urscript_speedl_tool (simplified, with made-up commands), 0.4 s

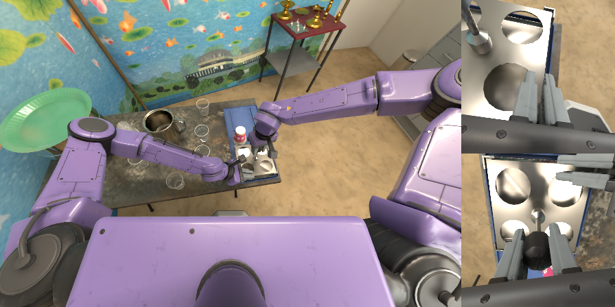R 113 561 298, 0 100 0, -92 0 -38, 29. L 84 648 219, 73 67 12, 16 0 -99, 10. Base. Head 0 63. Camera 697, 0 89 45, 100 0 0

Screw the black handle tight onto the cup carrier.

right: speedl(in_tool([0.000, 0.000, 0.000, 0.00, 0.00, 0.75]), a=5)
right: rq_move(255)
left: speedl(in_tool([0.000, 0.000, 0.000, 0.00, 0.00, 0.00]), a=5)
left: rq_move(255)
set_base([0.000, 0.000, 0.000])
set_head([0.00, 0.00])
